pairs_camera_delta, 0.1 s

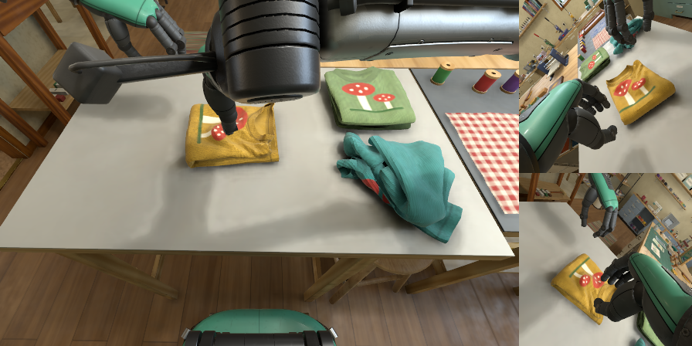R -49 -82 338, -5 41 91, -29 -88 38, 33, tips 15 26 124, 21 73 125, 4 75 125, -12 75 122, -28 77 109. L -180 -193 436, 16 55 82, -99 8 15, 33, tips 15 -25 123, 21 -73 125, 4 -75 125, -12 -75 122, -28 -77 109. Base. Head 0 46. Camera 1240, 0 -56 -83

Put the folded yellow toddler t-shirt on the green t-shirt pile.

R: position x=-29 y=+2 z=+15 rotation rx=+2.8 ry=+2.4 rz=+4.5 grip=-11 thumb thumb_x=+0 thumb_y=+1 thumb_z=-1 index index_x=+0 index_y=-3 index_z=+0 middle middle_x=+0 middle_y=-3 middle_z=+0 ring ring_x=+0 ring_y=+0 ring_z=+0 little little_x=+0 little_y=+0 little_z=+0 | L: position x=+17 y=+10 z=+8 rotation rx=-0.1 ry=+2.5 rz=-1.7 grip=+5 thumb thumb_x=+0 thumb_y=+6 thumb_z=+2 index index_x=+0 index_y=-2 index_z=+1 middle middle_x=+0 middle_y=+1 middle_z=+0 ring ring_x=+0 ring_y=+0 ring_z=+0 little little_x=+0 little_y=+0 little_z=+0 | base forward=+0 left=+0 turn_left=+0.0
